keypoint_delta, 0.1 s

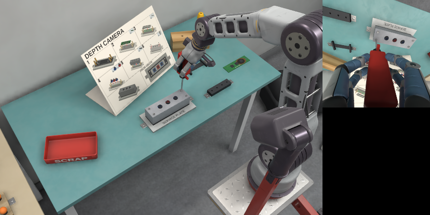R 95 936 939, -27 94 21, -63 -1 -77, 33, tips 19 -20 145, 18 29 146, -18 25 146, -18 -25 146. Camera 1150, 0 79 62, 100 0 0

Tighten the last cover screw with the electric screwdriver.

R501490501489499489508499511t499528486i500457480m500457477r502543477
